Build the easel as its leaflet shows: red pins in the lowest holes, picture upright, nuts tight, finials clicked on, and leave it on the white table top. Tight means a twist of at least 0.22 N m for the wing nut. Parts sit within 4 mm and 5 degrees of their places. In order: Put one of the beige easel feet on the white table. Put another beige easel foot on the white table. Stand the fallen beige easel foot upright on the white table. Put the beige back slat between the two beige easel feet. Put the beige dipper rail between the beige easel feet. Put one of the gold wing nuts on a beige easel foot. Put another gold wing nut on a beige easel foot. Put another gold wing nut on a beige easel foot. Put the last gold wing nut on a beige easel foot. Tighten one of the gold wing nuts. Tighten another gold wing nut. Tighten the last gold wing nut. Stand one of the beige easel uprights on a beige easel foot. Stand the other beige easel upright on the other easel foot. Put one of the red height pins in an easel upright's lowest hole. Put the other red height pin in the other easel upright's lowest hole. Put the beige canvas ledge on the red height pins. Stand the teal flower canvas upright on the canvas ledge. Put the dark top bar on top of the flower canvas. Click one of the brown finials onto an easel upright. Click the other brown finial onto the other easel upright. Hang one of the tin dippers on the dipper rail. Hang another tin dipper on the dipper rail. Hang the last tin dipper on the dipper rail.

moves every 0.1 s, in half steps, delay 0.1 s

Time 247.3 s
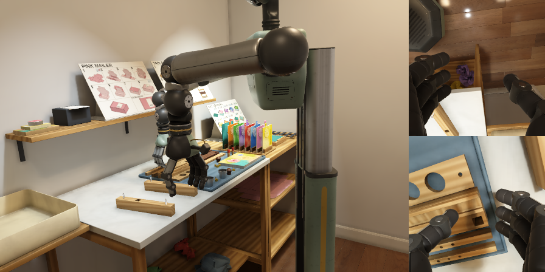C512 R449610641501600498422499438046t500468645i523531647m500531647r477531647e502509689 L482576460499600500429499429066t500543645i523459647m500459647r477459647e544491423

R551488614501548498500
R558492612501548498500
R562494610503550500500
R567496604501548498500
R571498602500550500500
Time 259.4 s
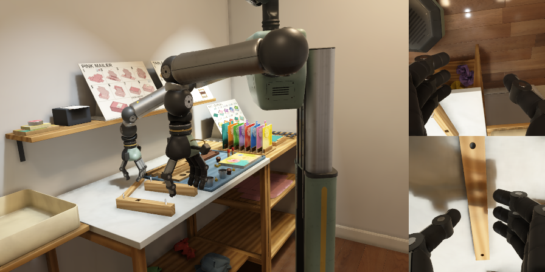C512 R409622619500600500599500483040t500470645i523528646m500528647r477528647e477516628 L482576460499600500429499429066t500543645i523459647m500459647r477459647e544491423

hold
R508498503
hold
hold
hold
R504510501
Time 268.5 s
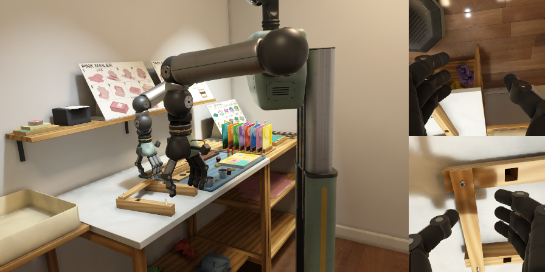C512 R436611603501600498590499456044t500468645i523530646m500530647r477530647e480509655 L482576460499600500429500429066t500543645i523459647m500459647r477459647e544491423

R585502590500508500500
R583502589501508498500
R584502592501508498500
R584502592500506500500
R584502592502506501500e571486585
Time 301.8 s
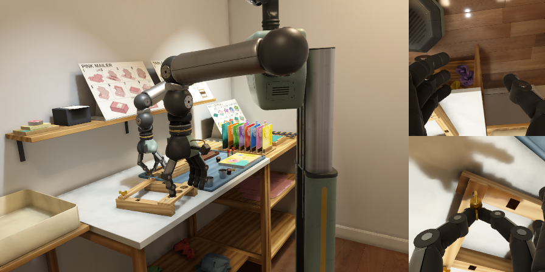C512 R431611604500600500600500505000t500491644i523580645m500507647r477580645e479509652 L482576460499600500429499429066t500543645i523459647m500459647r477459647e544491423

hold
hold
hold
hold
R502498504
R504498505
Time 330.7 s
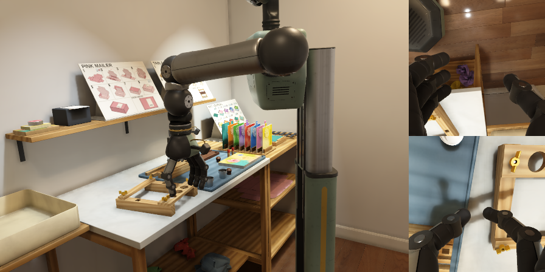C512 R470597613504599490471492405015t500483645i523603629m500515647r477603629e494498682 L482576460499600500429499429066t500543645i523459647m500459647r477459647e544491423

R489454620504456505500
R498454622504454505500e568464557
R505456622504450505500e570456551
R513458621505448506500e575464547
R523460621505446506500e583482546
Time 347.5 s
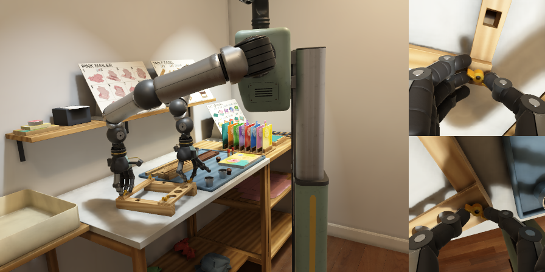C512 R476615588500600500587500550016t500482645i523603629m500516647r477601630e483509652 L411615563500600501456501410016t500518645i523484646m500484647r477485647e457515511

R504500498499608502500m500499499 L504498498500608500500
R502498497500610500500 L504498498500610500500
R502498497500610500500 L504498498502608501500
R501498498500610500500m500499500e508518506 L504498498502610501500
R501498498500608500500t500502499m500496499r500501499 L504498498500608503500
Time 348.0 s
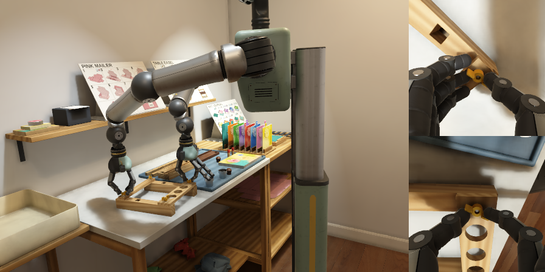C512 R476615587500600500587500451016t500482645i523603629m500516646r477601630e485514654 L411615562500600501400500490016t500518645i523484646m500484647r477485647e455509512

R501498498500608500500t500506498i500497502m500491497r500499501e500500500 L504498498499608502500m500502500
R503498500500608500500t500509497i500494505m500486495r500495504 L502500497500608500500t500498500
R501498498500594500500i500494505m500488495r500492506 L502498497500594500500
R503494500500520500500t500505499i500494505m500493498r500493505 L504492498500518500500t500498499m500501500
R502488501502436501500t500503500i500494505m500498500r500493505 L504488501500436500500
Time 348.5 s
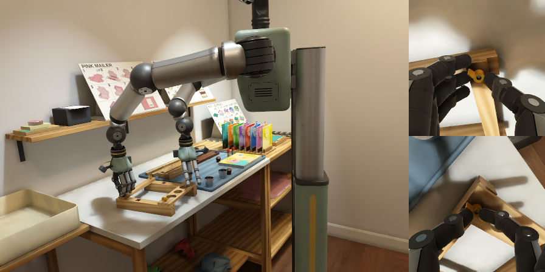C512 R476616587500600500526500404005t500487643i523597634m500510644r477595635e486516654 L411615562500600501424499564015t500518646i523484646m500485647r477485647e455504514

R501484498502398501500t500501500i500493505m500500501r500493504 L503486500500398500500t500498499
R501484498500392500500i500497502r500495503 L502486497500392500500t500499500m500499500
R503486500500392500500t500494502i500510492m500507502r500512490 L502484497500392500500t500501500
R504488501500390500500r500513491 L503486500500392500500
R503492500500392500500i500508493e489468492 L502492501500392500500
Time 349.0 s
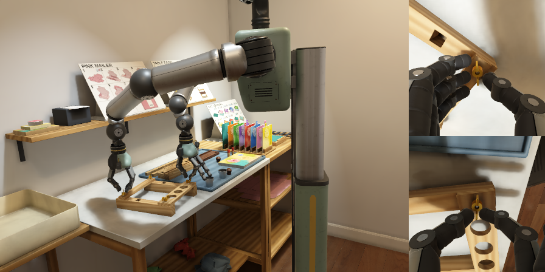C512 R477612587499600500597501476011t500485645i523599632m500513646r477598633e483509653 L411611562499600501406500465014t500517645i523484646m500485647r477485647e455509510

R500496500500392500500t500498500i500503497r500505496e488468489 L502496501501392498500
R501498498500390500500t500499500i500502498 L503498500501390498500
R503498500500392500500 L501498498500390500500
R503498500500392500500 L503498500498392499500
R503498500500392500500r500502498 L503498500500392500500
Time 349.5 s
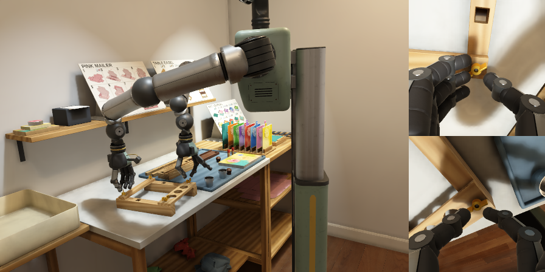C512 R477611588500600500572500570014t500483645i523603629m500515647r477601631e481502651 L410611563500600501481501402015t500517645i523484646m500485647r477485647e456515510

R500498500502390501500 L503498500500392500500
R500498500502390501500e491472483 L502498497501392498500
R500500500500392500500 L502498501501392498500
R501504498501396498500 L501504498500396500500
R501510498500416500500 L503510500500416500500
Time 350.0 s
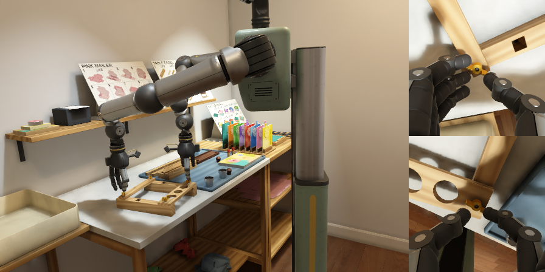C512 R476612588500600500478500598015t500483645i523603629m500515647r477601631e479495647 L410612563500600501573501432015t500517645i523484646m500485647r477485647e458521510

R503514500500442500500 L504514498500442500500
R502514501500490500500 L503514500500488500500
R503512500500536500500 L503512500500536500500
R503508500500574500500e506522509 L503504500499574502500e496484509
R503502500500598500500e506522512 L503500500500598503500
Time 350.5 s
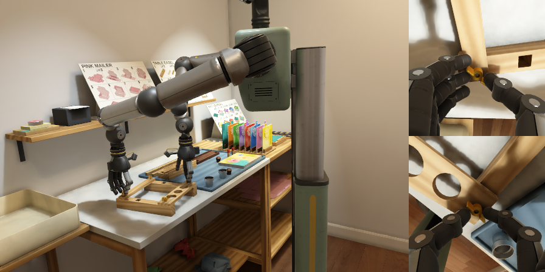C512 R476615588500600500483500599015t500483645i523603629m500515647r477601631e479498646 L410615563500600501570501429016t500518645i523484646m500484647r477485647e459521511

R502500501499608502500 L503500500502608501500
R503500500499608502500 L504500498500608500500t500499500
R503498500500608500500 L504498498499608502500
R503498500500608500500 L504498498500608500500
R503500500500610500500 L504498498500610500500
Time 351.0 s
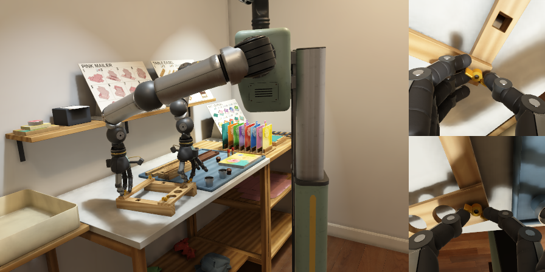C512 R477615588500600500568501574016t500482645i523603629m500516647r477601631e481504650 L410615563499600501486501401016t500518645i523484646m500484647r477485647e457518511

R501500498500610500500e508522506 L506498499500610500500t500499500
R501498498500608500500e503510500 L504498498502608501500m500501499
R503500500500608500500 L505500496502608501500
R503500500500608500500t500501499 L505500496499608502500
R503498500500608500500e508520503 L504498498499608502500m500501500
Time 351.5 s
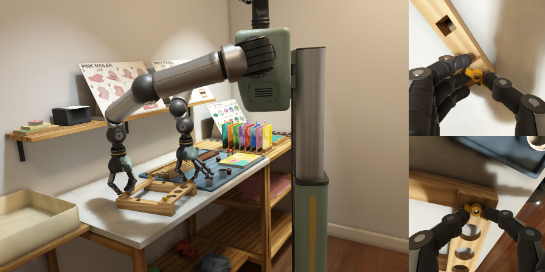C512 R476616587500600500598500480016t500482645i523603629m500516647r477601631e483510653 L411616563500600501408500461015t500517645i523484646m500484646r477485647e456512511

R503498500500610500500 L504498498500608500500
R501500498500608500500 L502498497500608500500t500498500
R501500498500608500500m500499499e503510500 L502498497502610501500
R501498498500602500500t500502500e497496498 L502498497502602501500
R502498497500564500500 L504498498500562500500
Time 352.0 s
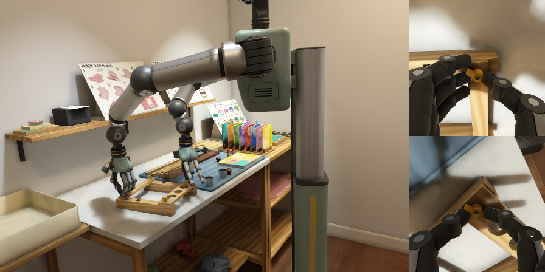C512 R476616587500600500526500403016t500483645i523603629m500516646r477601631e485515654 L411616562500600501424499565015t500518645i523484646m500485646r477485647e455504514

L504498498500522500500
Rm500499500
hold
R503498500500492500500 L504496498500492500500t500498499
R503492500502456501500 L503492500500456500500
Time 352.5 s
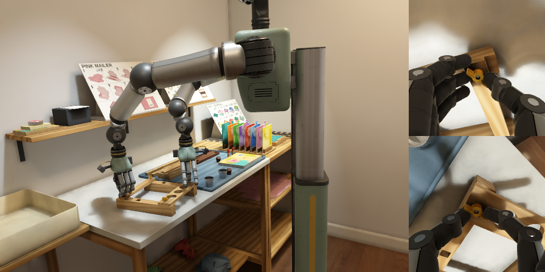C512 R476616587500600500519500402015t500483645i523603629m500516646r477601631e485515654 L411616562500600501429499571015t500517645i523484646m500485646r477485647e455504514

R504486498502414501500e488470493 L502488501499416502500
R502484497500396500500e487466490 L503486500499396502500t500500499
R501486498500392500500t500499500e489464494 L503484500500392500500t500501500
R503486500500392500500m500501500 L501484498500392500500
R503486500500392500500 L503486500500392500500
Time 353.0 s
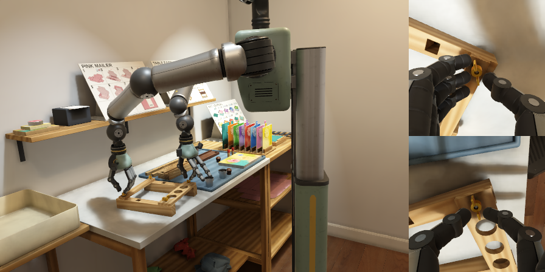C512 R477613587499600500585501447014t500483645i523603629m500515646r477601631e483508652 L411612563499600501400499497014t500516644i523484646m500485646r477485647e455507512

R502492501500390500500 L503492500500390500500
R502496501503390500500 L502496501500392500500
R503498500503390500500e488470483 L503498500501390498500
R501498498500392500500 L503498500500392500500
R500498500500394500500 L501498498500392500500
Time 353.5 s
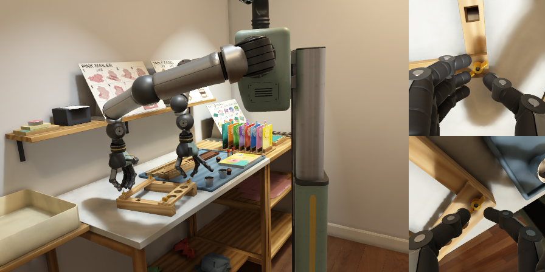C512 R477611587499600500584501554016t500483645i523603629m500516646r477601631e480499649 L410611563499600500460500408014t500517645i523484646m500485646r477485647e456514510

R502498501500392500500 L502498501500392500500
R502498501500390500500e492472484 L501498498500392500500e506514509
R500500500500392500500 L503498500500392500500
R501502498500392500500 L501500498502392501500
R501504498501396498500e498502496 L504504498500396500500
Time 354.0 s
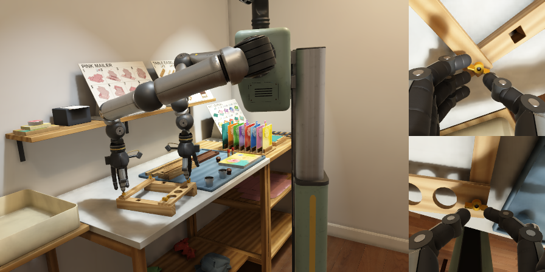C512 R477612588499600500497500600016t500483645i523603629m500516646r477601631e478492645 L410611563499600501558501419014t500517645i523484646m500485646r477485647e458519510

R501508498502416501500 L502510497500414500500
R502514501502442501500 L503514500500442500500
R502514501500490500500 L504514501500490500500
R503512500500536500500 L503510500500536500500
R503506500500574500500 L503506500502574501500
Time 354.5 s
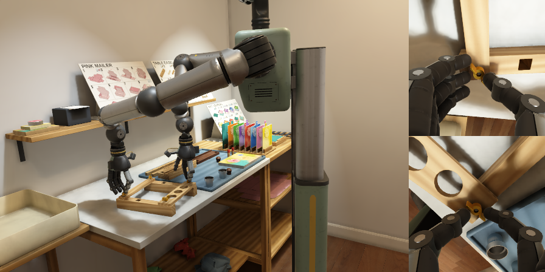C512 R476615588499600500468499595016t500483645i523603629m500516646r477601631e478496644 L410615563500600500580500440015t500517645i523484646m500485646r477485647e459522512

R503502500499596502500 L503500500502598501500
R503502500499606502500 L503498500499608502500e496478509
R503500500500610500500m500499500 L503500500499608502500
R503500500500608500500 L503498500500608500500m500499500
R503500500499608502500t500501500 L504498498500608500500
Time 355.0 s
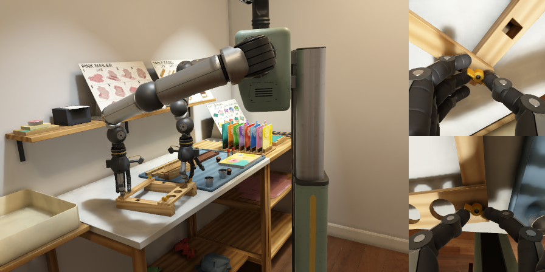C512 R477616588499600500560500580016t500482645i523603629m500516646r477601631e480504649 L410616563499600500496500400015t500518645i523484646m500484646r477485647e457518512

R503500500499610502500e510526510 L504498498500610500500
R503500500500608500500m500499500 L504500498500608500500
R501500498500610500500e505516506 L504498498500610500500m500501500
R501500498500610500500 L504498498500610500500e496474512
R503500500500608500500e506518505 L504498498500608500500
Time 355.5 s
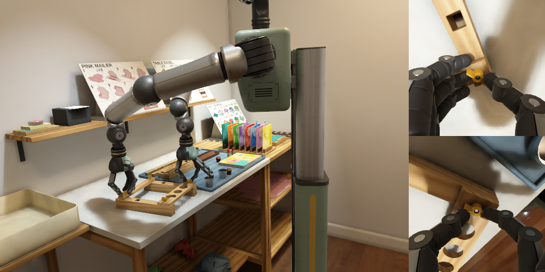C512 R477616587499600500600501490016t500482645i523603629m500516647r477601631e483509652 L410616563499600501412500452016t500518645i523484646m500484647r477485647e456512513

R503500500499610502500 L504498498500608500500
R503500500499608502500t500502499m500499500 L504498498500608500500
R502498497500608500500 L504498498500610500500t500499500
R501498498500610500500e503510500 L504498498500610500500m500501500
R501498498500594500500t500502500 L504498498500594500500
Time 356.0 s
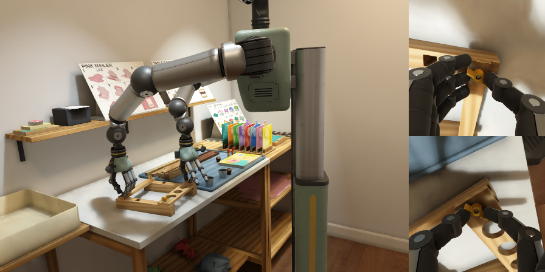C512 R476616587499600500543501410015t500483645i523603629m500516647r477601631e485515653 L411616563500600500414500550016t500518645i523484646m500484647r477485647e455505515

R504494498500518500500e497492500 L504494498502518501500t500498500e500506497
R504488498500436500500 L504488498502436501500
R502484497500398500500 L502486497500398500500t500498500
R501484498500392500500t500500499e489466494 L501484498500392500500t500499500
R502486501500392500500t500499500e488464493 L503486500500390500500t500501500e503514500
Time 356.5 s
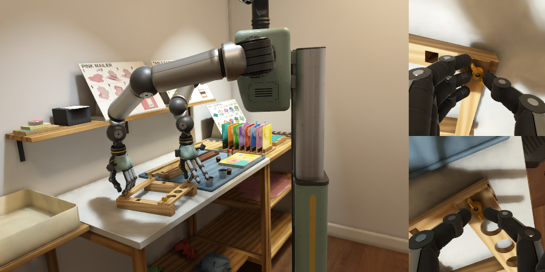C512 R477613587499600500579500438013t500484645i523603629m500515647r477601631e483510653 L411613563499600501400499507014t500516645i523484646m500485647r477485647e455507512

R502488501500392500500m500501500 L502486501500390500500t500501500m500499500
R503492500500392500500 L503490500500392500500
R503496500502392501500 L503496500500394500500
R503498500502392501500 L501498498500392500500
R500498500501390498500e489470484 L503498500501390498500
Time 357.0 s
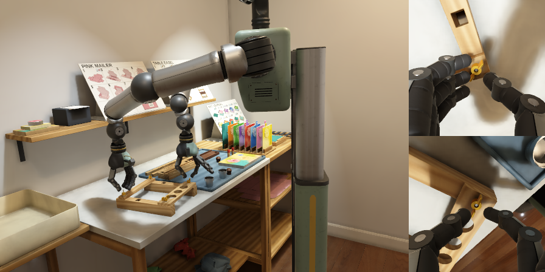C512 R477612587499600500594501535015t500483645i523603629m500516647r477601631e481503651 L411611563499600501442500418015t500517645i523484646m500484647r477485647e456512510

R500498500501390498500 L501498498501390498500
R500498500500392500500 L501498498500392500500
R503498500500392500500 L503498500500392500500
R502498501500390500500 L503498500500390500500
R501500498500390500500e490470480 L503500500500390500500
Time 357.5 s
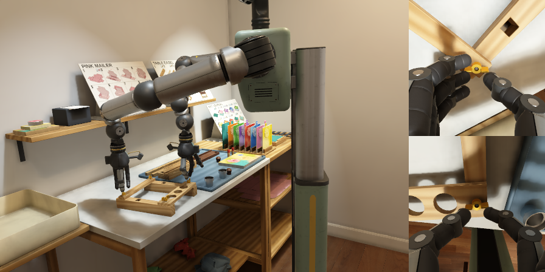C512 R476611588499600500518500598015t500483645i523603629m500516647r477601631e479495647 L410611563499600501541501409015t500517645i523484646m500484647r477485647e457518510

R501504498500396500500 L503504500500396500500
R501510498502416501500e498504493 L501508498500416500500
R500514500502442501500e502524504 L502514497500442500500
R502516501500490500500 L504514501500490500500
R504512501500536500500 L504512501500538500500
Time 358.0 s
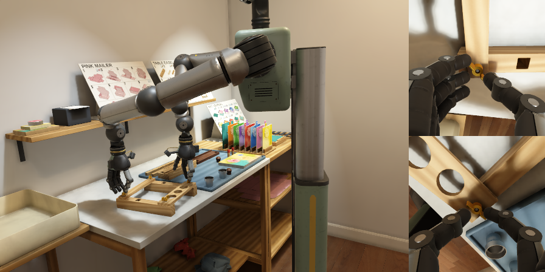C512 R476614588499600500455499589015t500483645i523603629m500516647r477601631e478494645 L410614562500600500587500451015t500517645i523484646m500484647r477485647e459522511

R503506500500574500500 L503506500502576501500
R503502500499598502500 L503502500502598501500e495480506
R502502501499608502500m500499500 L501498498499606502500m500501500
R502502501500608500500 L503498500499608502500
R502500501500608500500 L503498500500608500500
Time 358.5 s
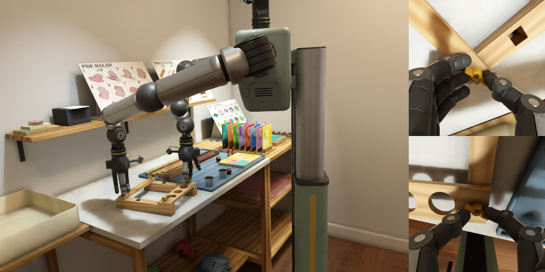C512 R477616588499600500533500595016t500483645i523603629m500516647r477601631e480502648 L410616563499600500526501403016t500518645i523484646m500484647r477485647e458519512

R501500498500610500500e509526512 L504498498500610500500t500499499
R501500498499608502500 L504498498500608500500
R503500500499608502500 L505498496500608500500
R504498498500610500500e503512502 L504498498500608500500
R503498500500608500500 L504498498500608500500t500499500m500502499
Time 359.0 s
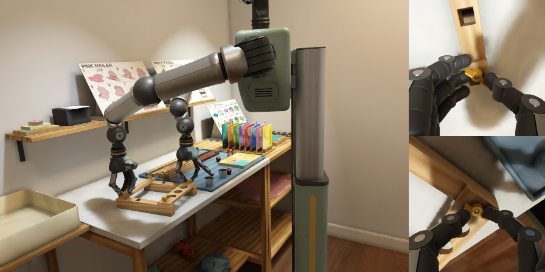C512 R477616588499600500599501511016t500482645i523603629m500516647r477601631e483510652 L410616563499600501424500435016t500518645i523484646m500484647r477485647e456513512

R501500498500610500500 L504498498500610500500
R501500498500610500500m500499499e508520506 L505498496500610500500
R501498498499608502500 L504498498500608500500t500498500
R502498497499610502500e508518503 L502498497500608500500
R502500497500610500500e503510502 L502498497502610501500
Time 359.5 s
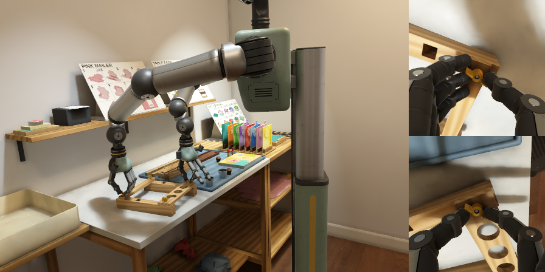C512 R476616587499600500560501420016t500482645i523603629m500516646r477601631e485515654 L411616563500600501405500532015t500517645i523484646m500485646r477485647e455507514

R501500498500600500500e494488495 L502498497502602501500
R501498498500562500500t500502500 L502498497499562502500
Rt500502499m500499500 Lm500501500
R504498498500504500500 L504498498500502500500
Lt500498499
